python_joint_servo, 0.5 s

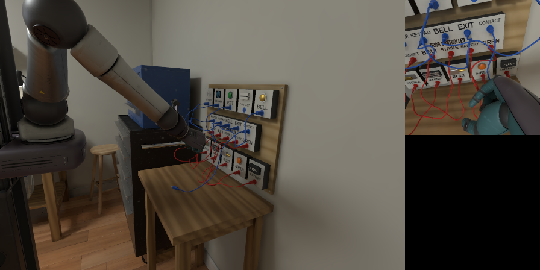R joints 73 58 61 115 45 -1 -51, 551 -54 215, 20 66 -72, 94 -34 -5, 10, tips 14 29 125, 15 65 125, 6 43 74, -10 40 66, -21 39 59. Torso joints 729. Base. Camera 200 -785 456, 46 86 -23, 89 -46 4
arm.servo_j([1.275, 1.005, 1.059, 2.010, 0.786, -0.024, -0.888])
arm.gripper.move(0.010)
arm.move_thumb(0.014, 0.029, 0.125)
arm.move_index(0.015, 0.065, 0.125)
arm.move_middle(0.006, 0.043, 0.074)
arm.move_ring(-0.010, 0.040, 0.066)
arm.move_little(-0.021, 0.039, 0.059)
torso.move(0.729)
base.move(0.000, 0.000, 0.000)

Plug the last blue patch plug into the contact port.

arm.servo_j([1.154, 1.144, 0.832, 1.840, 0.584, 0.394, -1.074])
arm.move_little(-0.022, 0.039, 0.060)
torso.move(0.730)
